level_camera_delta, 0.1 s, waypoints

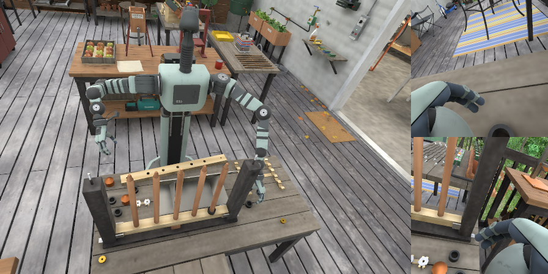R -346 858 766, 48 87 -8, -17 0 -99, 65, tips 13 0 104, 20 78 105, 5 78 105, -8 34 55. L 443 1094 698, -37 90 -24, -70 -9 71, 62, tips 13 -2 104, 20 -76 106, 5 -76 105, -8 -34 55. Base. Camera 1814, 10 68 73, 99 -15 0

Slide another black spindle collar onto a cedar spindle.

R499501500500500500501t500500500i500500500m500500500r500500500 L502536499500498500501t500500500i500500500m500500500r500500499 B500500500
